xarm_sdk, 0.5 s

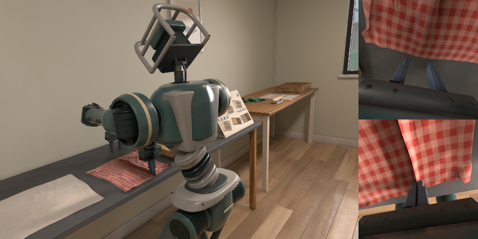R 270 -14 820, -1 0 -100, 1 -100 0, 2. L 596 -17 860, 21 1 -98, -1 100 1, 43. Base. Camera -569 630 1336, 68 -69 -25, -73 -68 -8
right.set_servo_cartesian([270.5, -13.6, 819.7, -179.8, 0.4, 0.5])
right.set_gripper_position(15)
left.set_servo_cartesian([596.4, -16.7, 860.3, 179.6, 11.8, -179.5])
left.set_gripper_position(330)
base.move(0.0, 0.0, 0.0)

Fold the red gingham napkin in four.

right.set_servo_cartesian([270.9, -13.5, 819.5, -179.8, 0.4, 0.5])
right.set_gripper_position(0)
left.set_servo_cartesian([593.0, -11.1, 850.2, 179.6, 10.8, -179.5])
